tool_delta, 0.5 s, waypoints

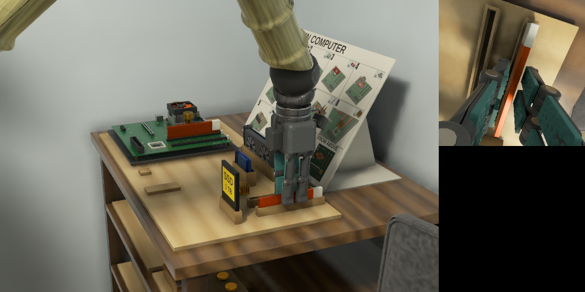R 129 497 1093, 0 100 0, 37 0 -93, 17. Camera 544, 0 35 94, 100 1 0

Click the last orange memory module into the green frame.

R500500500499500499483
